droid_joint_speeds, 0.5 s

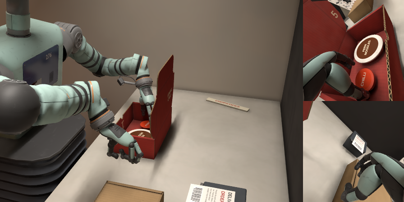R joints 100 61 -95 138 81 -100 146, 421 -137 922, 0 0 -100, 99 -17 0, 24, tips 13 14 91, 14 64 91, 5 36 62. L joints 4 52 -2 134 86 -83 14, 371 236 849, 4 -5 -100, -67 74 -6, 68, tips 12 1 105, 18 -80 106, 3 -79 105. Torso joints 216. Base. Camera 703 -835 1467, -26 86 -44, 96 28 0

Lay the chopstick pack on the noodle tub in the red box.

[0.00, 0.00, 0.00, 0.00, 0.00, 0.00, 0.00, 0.70, 0.000, 0.000, 0.000, 0.000, 0.000, 0.000, 0.000, 0.000, 0.000, 0.19, 0.26, 0.15, 0.14, 0.34, -0.14, 0.33, 0.16, 0.000, 0.000, 0.000, 0.000, 0.000, 0.000, 0.000, 0.000, 0.000, 0.000, 0.000, 0.000, 0.000]
